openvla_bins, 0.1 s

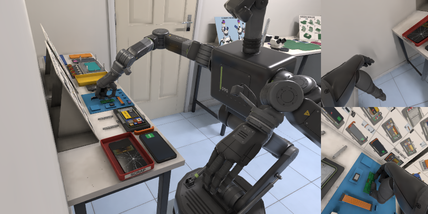R -267 -38 1112, -6 87 49, -92 15 -37, 4, tips 17 33 107, 18 61 108, 7 44 74, -10 40 66, -21 39 59. L 156 162 553, -5 87 49, 85 -21 47, 96, tips 15 12 123, 21 -106 124, 4 -106 125, -13 -107 122, -28 -104 102. Base. Camera 1341, 6 -87 -49

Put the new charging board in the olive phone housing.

127 130 129 128 128 128 11 128 128 128 128 128 128 128 128 128 128 128 128 128 128 128 128 128 128 128 128 128 255 128 128 128 128 128 128 128 128 128 128 128 128 128 128 128 128 128 128
